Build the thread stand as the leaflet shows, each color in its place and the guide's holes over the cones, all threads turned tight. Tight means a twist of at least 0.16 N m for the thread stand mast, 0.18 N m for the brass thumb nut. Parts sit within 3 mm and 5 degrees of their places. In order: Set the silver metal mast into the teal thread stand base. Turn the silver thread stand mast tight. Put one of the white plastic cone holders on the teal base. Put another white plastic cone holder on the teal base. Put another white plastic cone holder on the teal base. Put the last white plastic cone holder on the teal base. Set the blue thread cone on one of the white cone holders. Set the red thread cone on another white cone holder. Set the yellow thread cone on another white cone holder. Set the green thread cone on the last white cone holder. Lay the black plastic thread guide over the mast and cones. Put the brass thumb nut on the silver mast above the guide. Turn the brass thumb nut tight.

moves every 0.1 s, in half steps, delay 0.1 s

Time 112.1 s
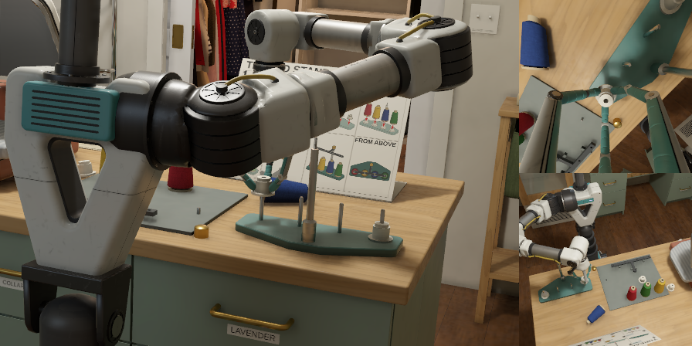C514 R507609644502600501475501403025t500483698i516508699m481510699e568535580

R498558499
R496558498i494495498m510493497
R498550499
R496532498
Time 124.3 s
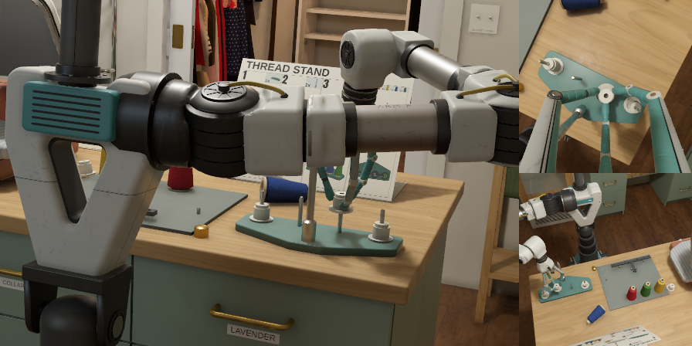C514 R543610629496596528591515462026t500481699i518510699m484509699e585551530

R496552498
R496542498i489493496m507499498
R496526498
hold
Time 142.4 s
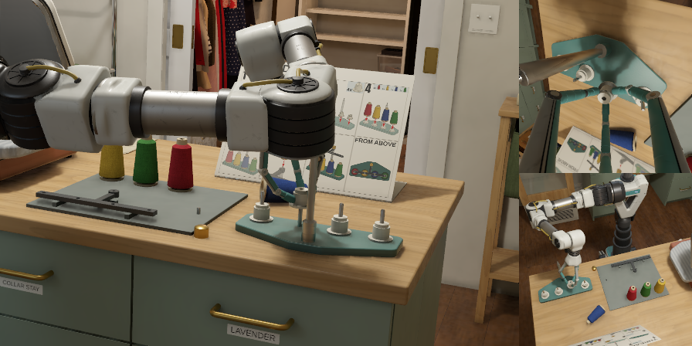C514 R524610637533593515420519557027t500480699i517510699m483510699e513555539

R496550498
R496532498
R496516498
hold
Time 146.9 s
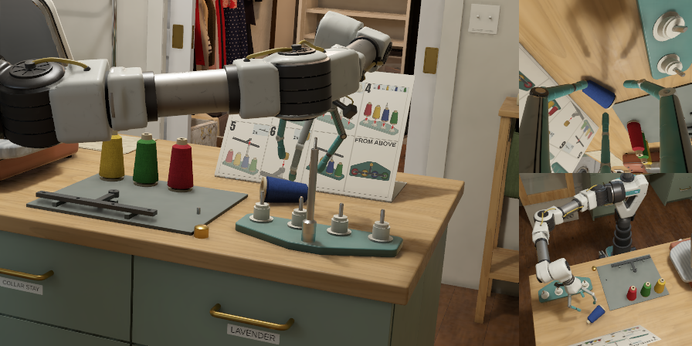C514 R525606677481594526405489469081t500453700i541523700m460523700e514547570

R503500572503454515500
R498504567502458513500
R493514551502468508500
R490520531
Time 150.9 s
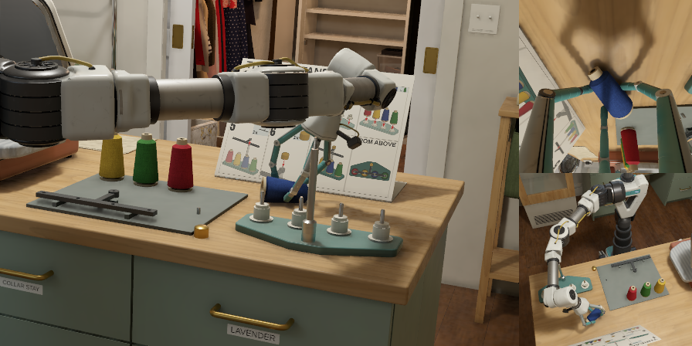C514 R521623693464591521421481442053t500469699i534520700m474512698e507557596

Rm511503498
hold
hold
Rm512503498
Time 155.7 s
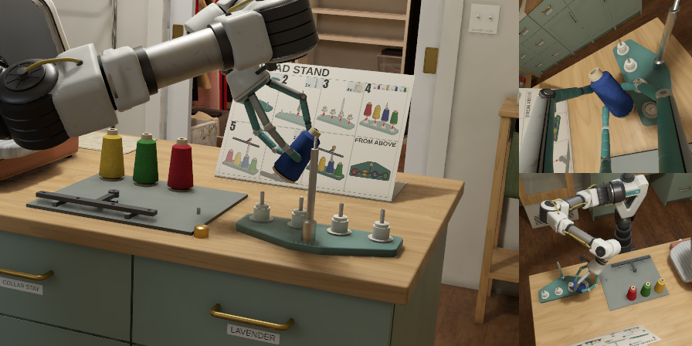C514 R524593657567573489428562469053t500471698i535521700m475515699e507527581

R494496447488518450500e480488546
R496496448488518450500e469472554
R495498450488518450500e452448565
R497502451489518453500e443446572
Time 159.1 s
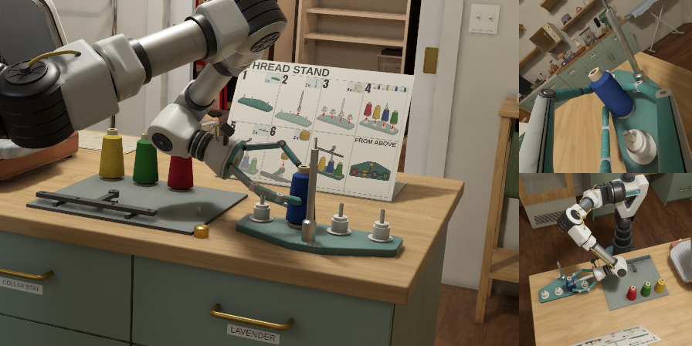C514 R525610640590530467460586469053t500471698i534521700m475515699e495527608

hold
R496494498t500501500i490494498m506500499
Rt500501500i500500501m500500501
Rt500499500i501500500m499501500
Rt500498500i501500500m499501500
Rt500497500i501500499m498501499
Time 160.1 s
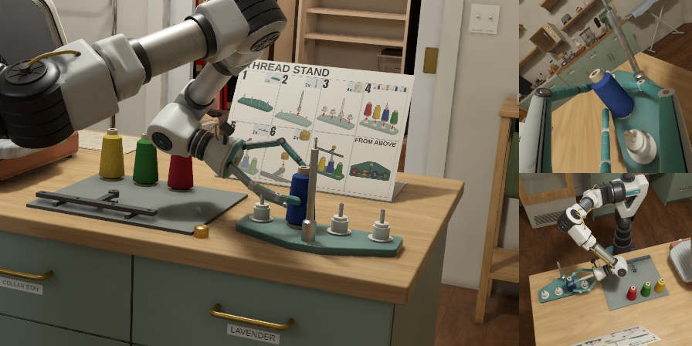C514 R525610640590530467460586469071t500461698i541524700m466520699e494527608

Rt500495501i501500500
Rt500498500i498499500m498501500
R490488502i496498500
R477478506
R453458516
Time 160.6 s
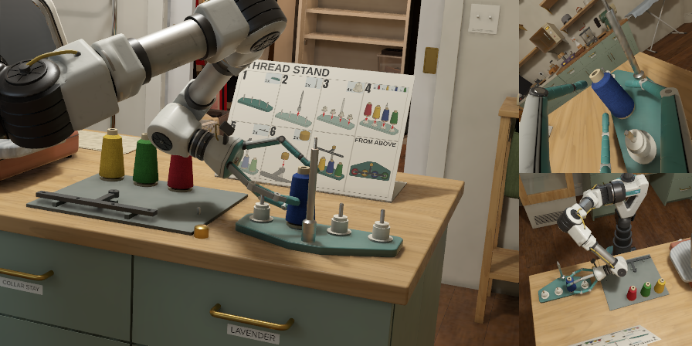C514 R525610640590530467460586469083t500453699i543525700m459524699e494527608

R430442524498496499500t500502500i498499500m502499500e464462526
R416436534494486503500t500505500i496497500m504497500e454450527
R414440538487474507500t500505500i496497500m504497500
R424456541481464510500t500505500i496497500m504497500
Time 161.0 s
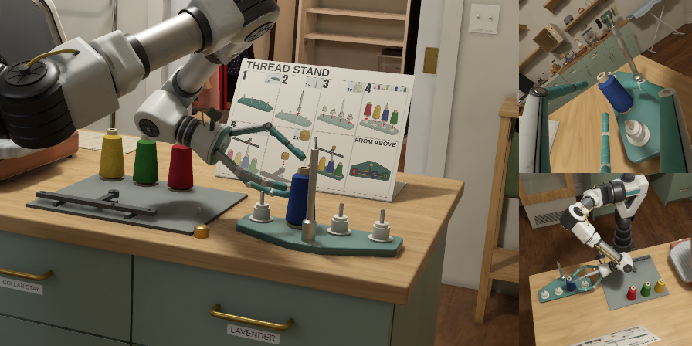C514 R517603644590530469461586468078t500455699i539523700m461523699e490522611

R437470537477458513500t500505500i495498500m504498500
R447482535476456515500t500501500i498499500m501500500
R452486535478454516500t500505500i493496499m507496499
R454486535478454516500t500502500i498499500m502499500
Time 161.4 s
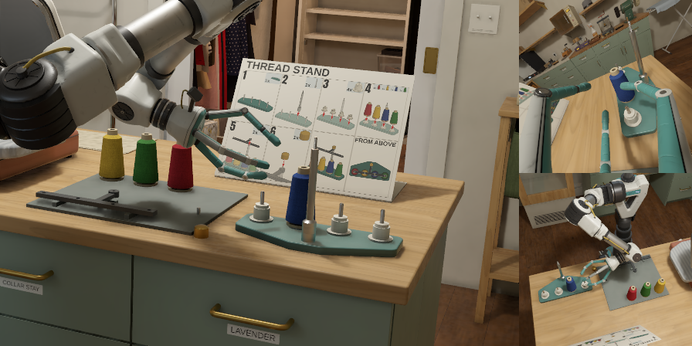C514 R507598651593533485464579451067t500461699i534520700m465520700e485515612

R456486535479452514500t500503500i496498500m504498500
R456486535477454513500t500499500i502501500m499501500
R456486535477454513500
R456486535476454515500
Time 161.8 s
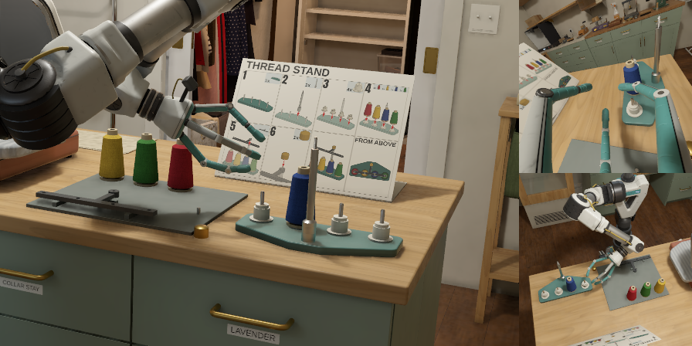C514 R500596658592540504472570434059t500464699i531518700m469518699e484510609

R458484536478452516500e510472456
R458484536478452516500
R457484538478452516500e525490450
R457486538476452515500e542512447
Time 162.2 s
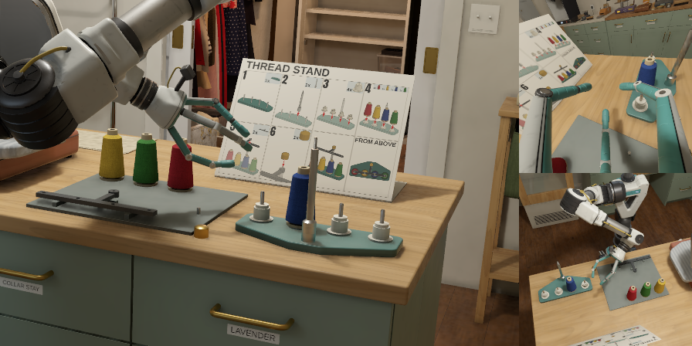C514 R494595665585548520485559421062t500463699i533519699m468519699e485505604

R460486537476454515500e553532447
R461486538478454516500e558542447
R460484537479454514500e551536450
R461484538479452514500e540526451
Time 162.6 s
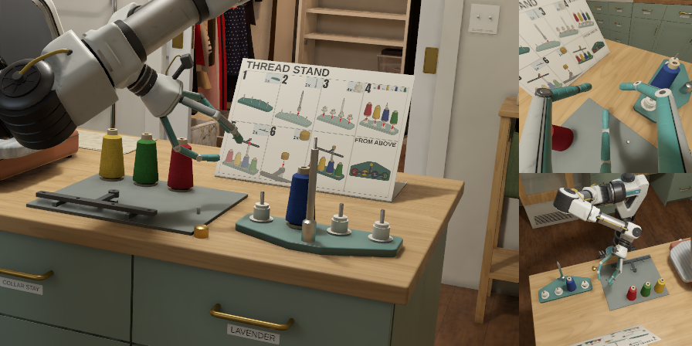C514 R487594672574559533502548412062t500463699i533519699m468519699e491508596

R460484540479452514500
R460484540478452516500
R460484540478452516500
R461484543478452516500
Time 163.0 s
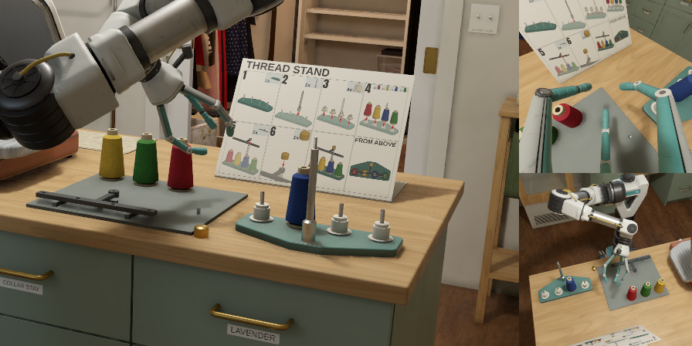C514 R480593679559568542521538410062t500463699i533519699m468519699e496511590

R461484543478452516500
R461486543479454514500
R461486543479454514500
R461486543478452516500e511520501
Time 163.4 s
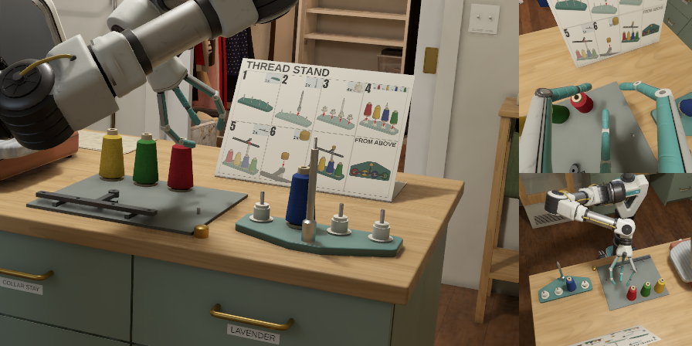C514 R473592686542578546540529413062t500463699i533519699m468519699e498513587

R461486543478452516500
R463488544481454515500
R465492540482458513500
R472506531485468510500
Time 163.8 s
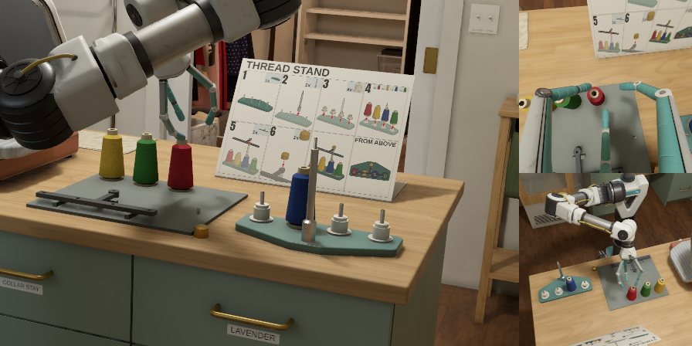C514 R467591693524586544559523423062t500463699i533519699m468519699e499516588

R482516520
R489520508495490504500
hold
hold
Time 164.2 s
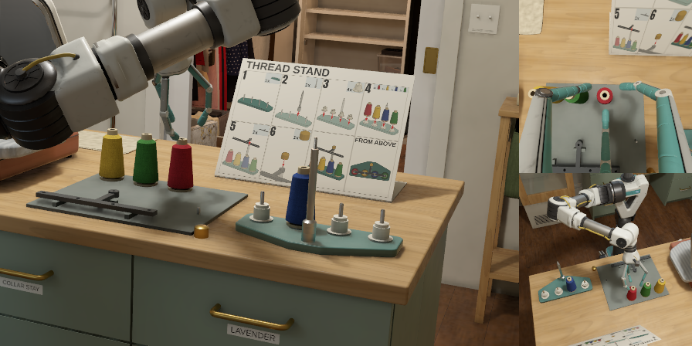C514 R463593697514590541568521430062t500463699i533519699m468519699e499518592

hold
hold
R498510499
R498526499
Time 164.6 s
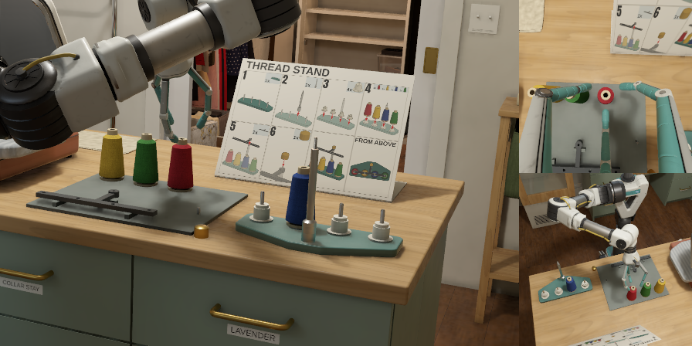C514 R463594697513590541568522430062t500463699i533519699m468519699e500519592

R498554499
R498574499t500503500i498499500m502499500e510526507
R496576498i496498500m503498500e506522510
R496560498t500507499i491494499m509495499e505518507
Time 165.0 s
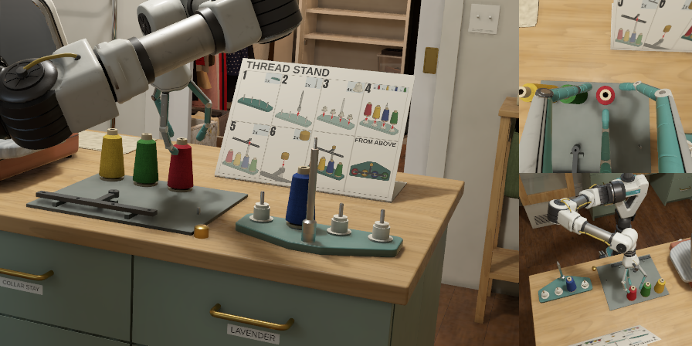C514 R463602697513590541568522430060t500464699i532518699m469518699e500521593

R495538497t500501500i499499500m500499500
R496518498m499500500
Rm497502501
Ri501501500
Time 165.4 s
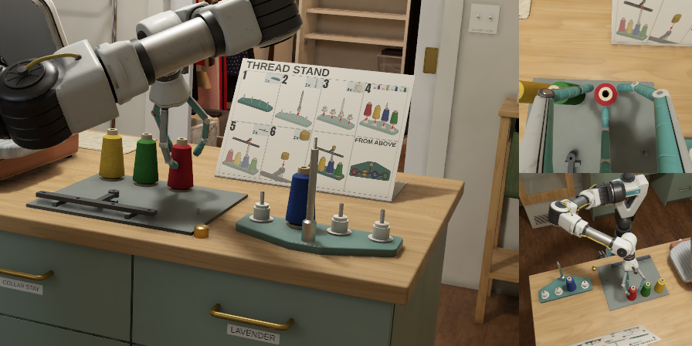C514 R463609697513590541568522430054t500466699i529517699m471516699e500523594

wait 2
Rt500505500i496498500m504497500
hold
Rt500505500i496498500m504497500
Rt500505500i496498500m505498500
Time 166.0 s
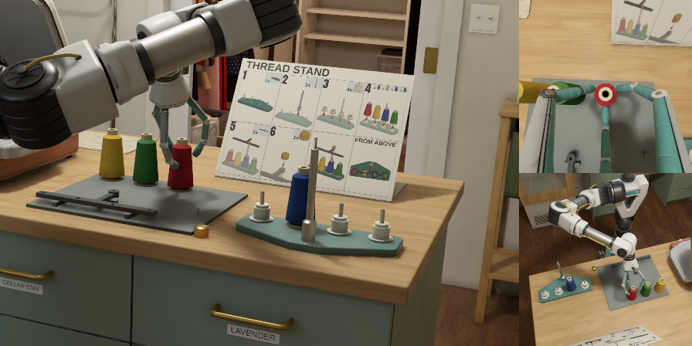C514 R463609697513590541568522430047t500471699i526515699m474515700e501523594

Ri496498500m505498500
Rt500501500i498499500m502499500
Rt500505499i493496498m507495498
Rt500509497i488493496m512492496
Rt500512496i486491495m515491495
Rt500511497m514492496
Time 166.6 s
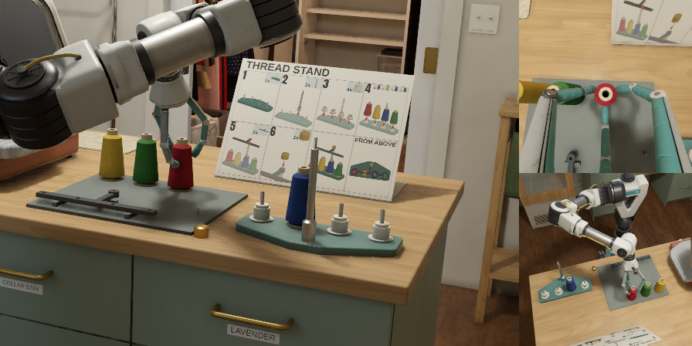C514 R463609697513590541568522430042t500473699i524514699m476514699e501523594

Ri487491496
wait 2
R498484499
R503470495
R525452486500504500500
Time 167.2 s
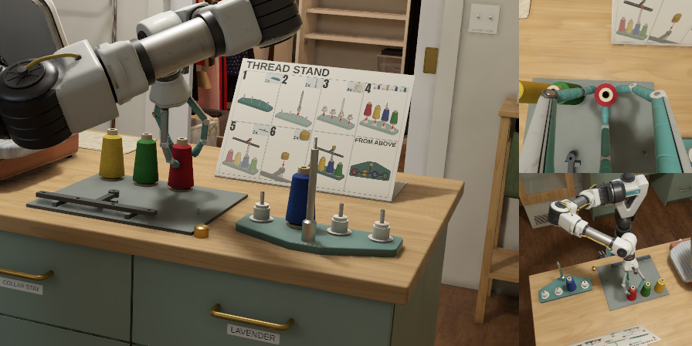C514 R463608697513590541568521430041t500474699i524514699m477513699e500523594

R551442473500510500500m511495497
R585446459499518502500
R610458448497524501500e534516419
R625470440496528503500e535524414
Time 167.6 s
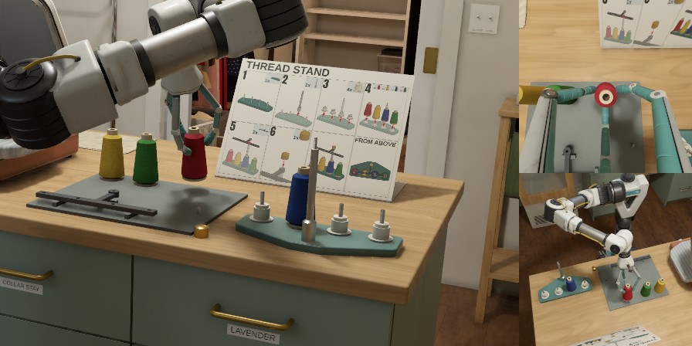C514 R471600693515590540564522427040t500474699i524515699m478513699e503523588

R631476436496528503500e531524412
R631476436496530503500i487489496
R631476434496530503500e529544420
R628476430496530503500e528554422
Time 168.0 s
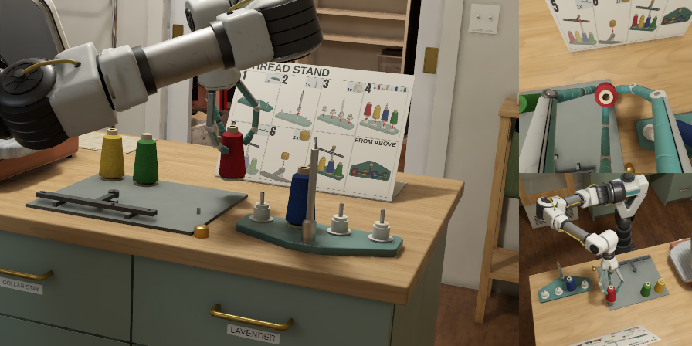C514 R492597683519591536552522417040t500474699i524514699m478513699e508526575

R626476425497530501500
R625478419496530500500
R622476416496530500500
R618476411495530502500
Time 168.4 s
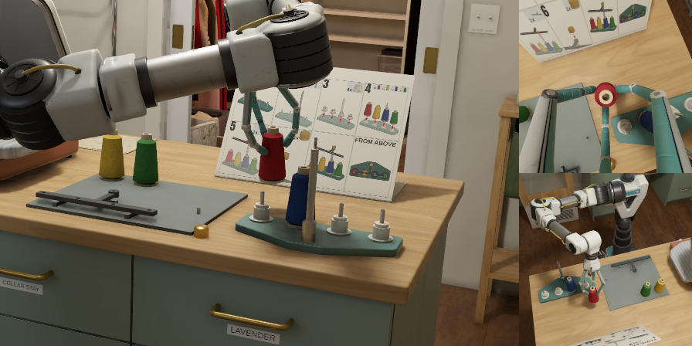C514 R513594671523592531538521410040t500474699i524514699m478513699e512534563

R615478407495530502500
R610476400496530503500
R608476396497530501500
R602476394497528501500
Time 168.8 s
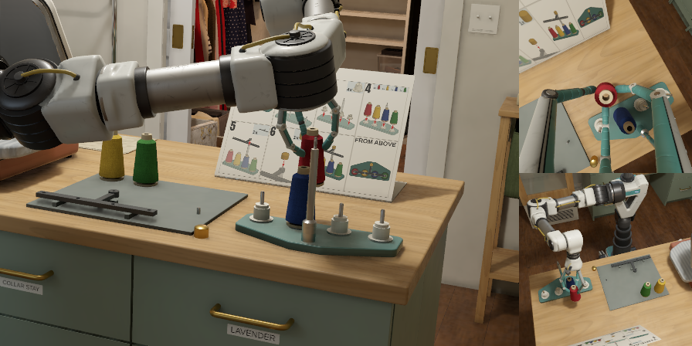C514 R531591656526593525523519405040t500474699i524514699m478513699e513540552

R601476391495530502500
R600476390495528502500
R597478391495530502500i488489496m511495497
R591486397497528501500
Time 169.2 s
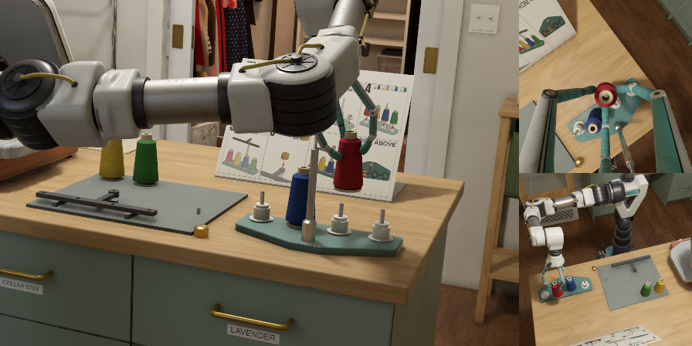C514 R548588639528594519508518402040t500474699i524514699m478513699e513547543

R580496406497524501500
R557510431497518501500
R533520459
R512518482
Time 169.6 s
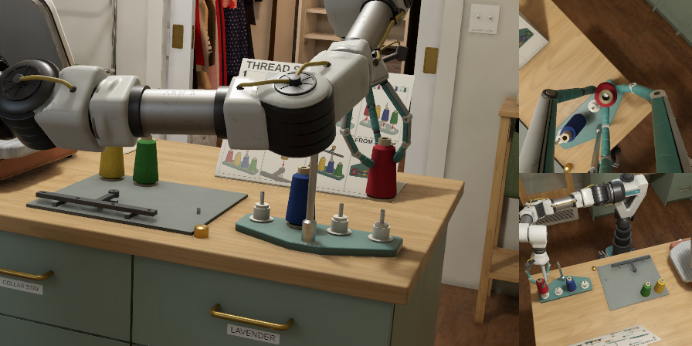C514 R560588625529594515496517402040t500474699i525513699m478513699e512553537

hold
hold
R496498498
hold
Ri487489496m509494497
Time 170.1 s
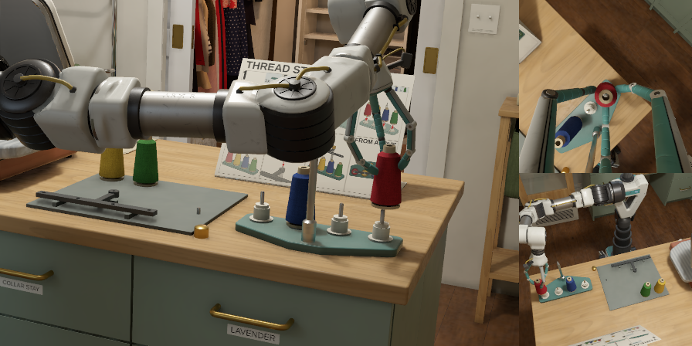C514 R561590624530595514494516401040t500474699i525513699m478513699e512554535

hold
R495498497499500502500
R495500497
R495510497498500504500
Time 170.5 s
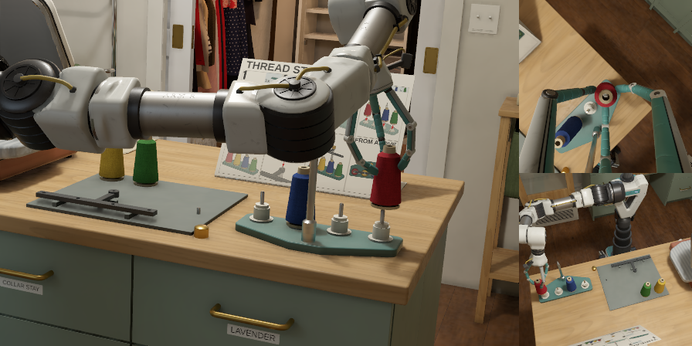C514 R561590624529595514494516401040t500474699i524513699m478513699e512554535

R496520498
R496534498
R496544498
R496550498502500501500
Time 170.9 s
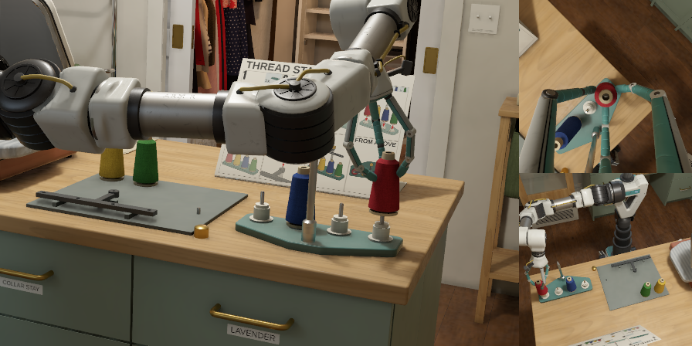C514 R561594624528595513494515401040t500474699i524513699m478513699e512555535

R496552498
R496546498
R496540498
R496526498t501510498i486489496m508495498
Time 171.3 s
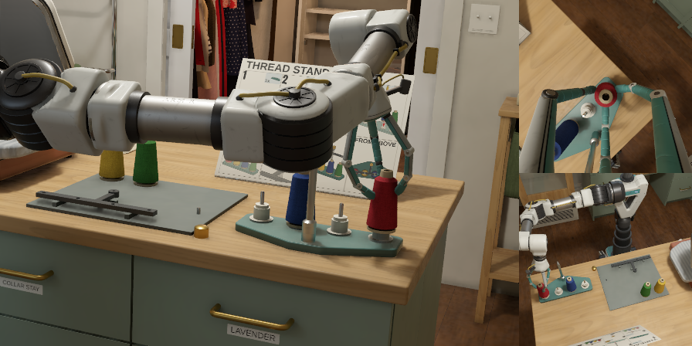C514 R561602624528595513494516401040t500473699i524513699m478513699e512557533

hold
R496502498
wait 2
Rt500505499i493494498m504498499
R496494498t500501500i500500501m501500500
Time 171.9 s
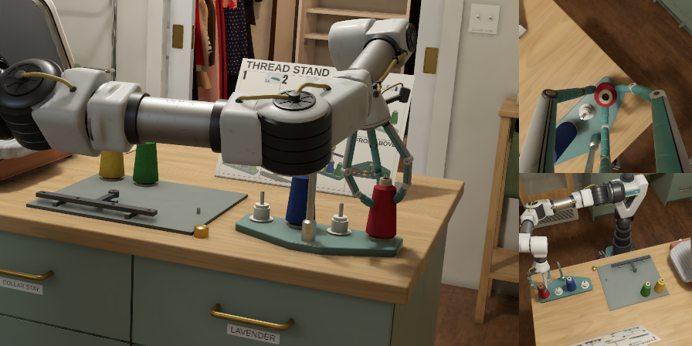C514 R561605624527595514494516401041t500473699i524513699m478512699e511558532

Rt500499500i501500500m499501500
Rt500498500i501501500m498501500
Rt500498500i501501499m498501500
Rt500498500i502501500m498501500
Rt500497500i502501500m496502500
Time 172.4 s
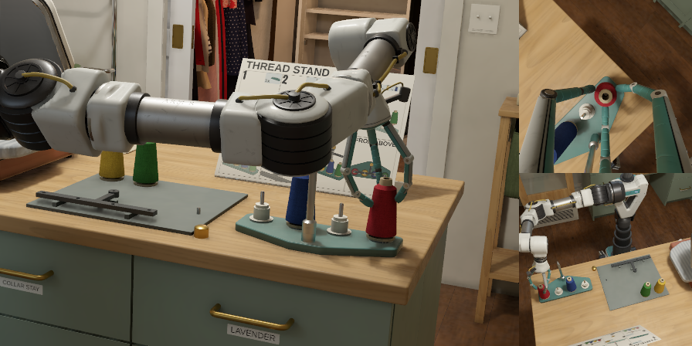C514 R561605624527595514494516401046t500470699i526515699m475514699e511558532

Ri502501500
R498496499t500498500m497502500
R498486499t500495500i504503500m496503500
R496470498
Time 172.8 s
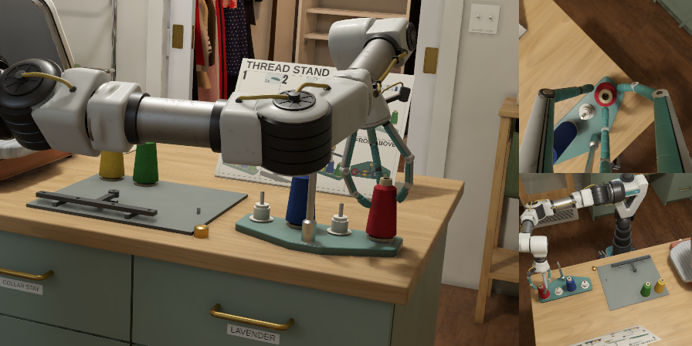C514 R561605624527595514494516401053t500467699i529516699m471516699e511558532

R496438498
R493408501
R482386508500496500500
R462380520498492499500
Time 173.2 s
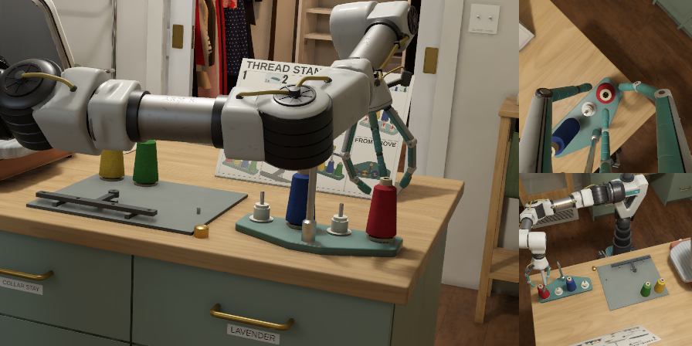C514 R561596624527595514494516401060t500463699i532518699m469518699e512557534

R431404540498484499500e502452535
R402438556498478499500e502458530
R382470568500474500500
R372486574500472500500
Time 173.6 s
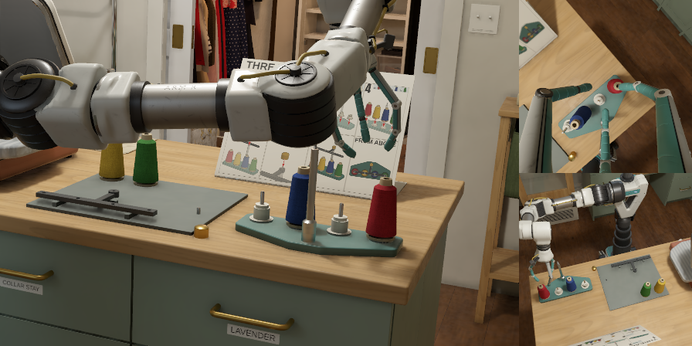C514 R551582630527595515502515401061t500463699i532518699m469518699e513550539

R370494578500470500500
R368498577499470502500
R370498578501470503500e499460545
R368498577501470503500
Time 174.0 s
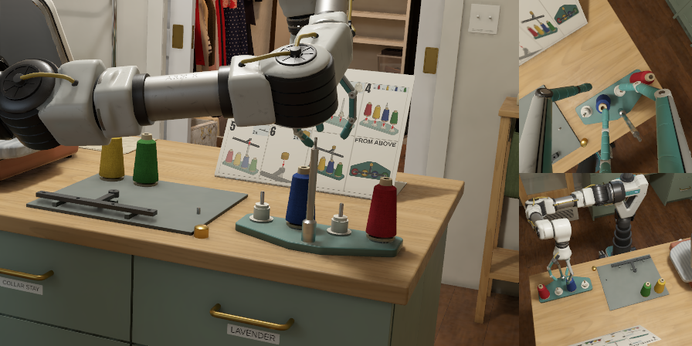C514 R531582643524595519518515403061t500463699i532518699m469518699e513544545

R370496578502470501500
R368498577502470501500
R368498577500470500500
R370498578502470501500e486454572
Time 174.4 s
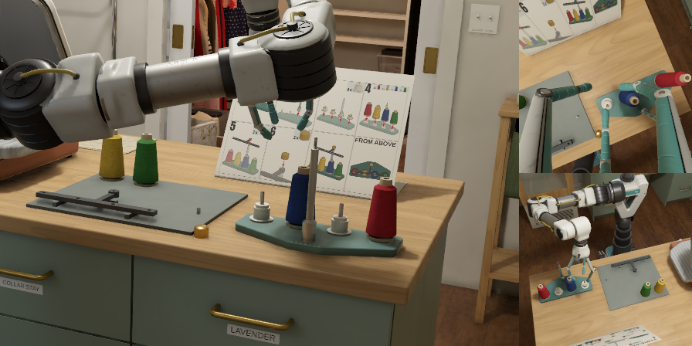C514 R511581656521595523533515407061t500463699i532518699m469518699e512537554

R370498578500470500500
R370498578501470503500
R370498578501470503500
R370498578502470501500
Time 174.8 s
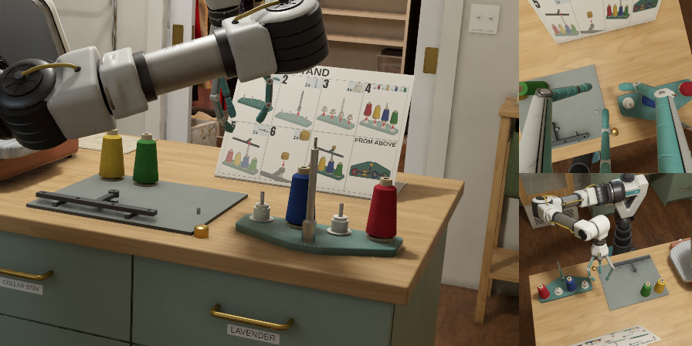C514 R491582668517595525547515413061t500463699i532518699m469518699e510529566

R368498577502470501500e467464591
R368498577502470501500
R370498578502470501500
R370498578500470500500
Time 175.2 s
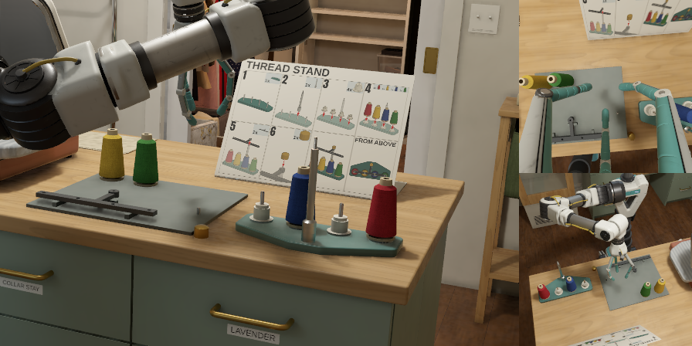C514 R471582681513595528560515422061t500463699i532518699m469518699e505522581

R370498578500470500500e447476599
R369498580502470501500e444480597
R370498578502470501500e440484595
R370498578502470501500e436490595
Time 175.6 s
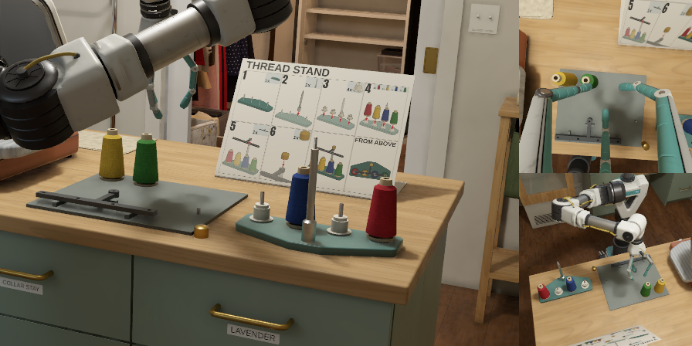C514 R452582694508595529572515432061t500463699i532518699m469518699e496518597

R370502578502470501500e432494593
R375510576502470501500
R394534563502476501500
R417558549502480501500
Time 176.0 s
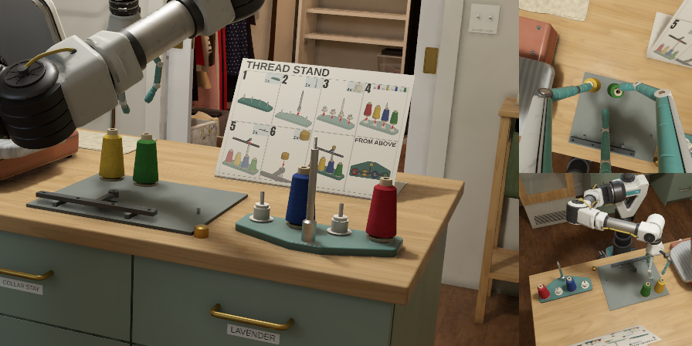C514 R432583706503595530582515444061t500463699i532518699m469518699e485516613

R448566529
R475556514
R489534503
R496516498
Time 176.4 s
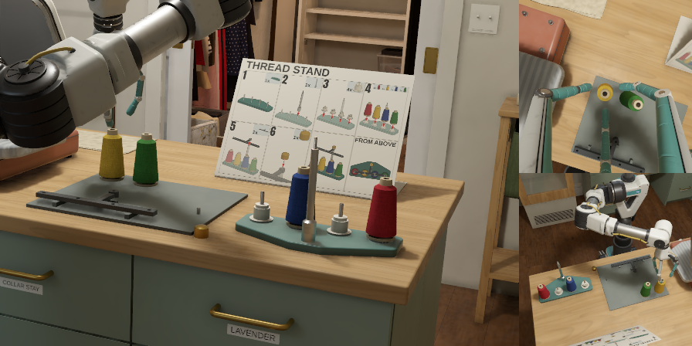C514 R424592711501595531585515450061t500463699i532518699m469518699e480519621

hold
hold
hold
hold
R496512498
